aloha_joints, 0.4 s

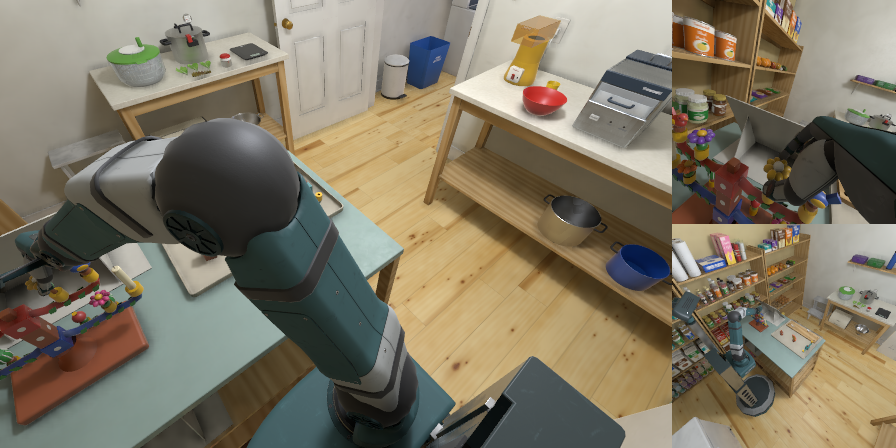R joints -31 18 109 -1 35, 580 343 283, 13 47 -87, 98 5 18, 23, tips 15 20 125, 15 71 126, 6 45 64. Torso joints 687. Base. Head -40 49. Camera 0 123 776, 50 -43 -75, -64 -76 0
[-0.533, 0.311, 1.910, -0.022, 0.602, 0.23, 0.015, 0.020, 0.125, 0.015, 0.071, 0.126, 0.006, 0.045, 0.064, 0.687, 0.000, 0.000, 0.000, -0.700, 0.850]

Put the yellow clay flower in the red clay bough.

[-0.531, 0.327, 1.915, -0.044, 0.601, 0.08, 0.016, 0.028, 0.123, 0.016, 0.064, 0.124, 0.006, 0.045, 0.064, 0.687, 0.000, 0.000, 0.000, -0.700, 0.850]
